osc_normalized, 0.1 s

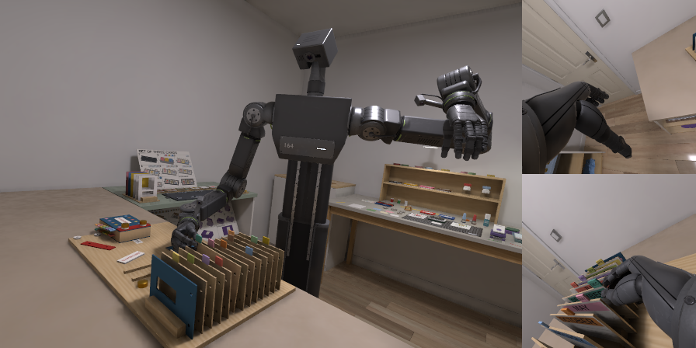R 489 -206 116, 41 89 -18, 91 -42 -1, 0, tips 12 37 103, 20 45 105, 5 46 104, -8 34 52, -18 33 47. L 396 362 418, 0 0 -100, -100 0 0, 81, tips 13 10 103, 18 -89 104, 3 -90 105, -11 -90 102, -24 -88 86. Base. Camera 1102 124 400, -96 -27 -12, -28 95 10

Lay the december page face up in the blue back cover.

[-0.037, -0.085, 0.046, 0.000, 0.000, 0.000, 1.00, 0.000, 0.000, 0.000, 0.000, 0.000, 0.000, 0.000, 0.000, 0.000, 0.000, 0.000, 0.000, 0.000, 0.000, 0.000, 0.000, 0.000, 0.000, 0.000, 0.000, 0.000, -1.00, 0.000, 0.000, 0.000, 0.000, 0.000, 0.000, 0.000, 0.000, 0.000, 0.000, 0.000, 0.000, 0.000, 0.000, 0.000, 0.000, 0.000, 0.000]
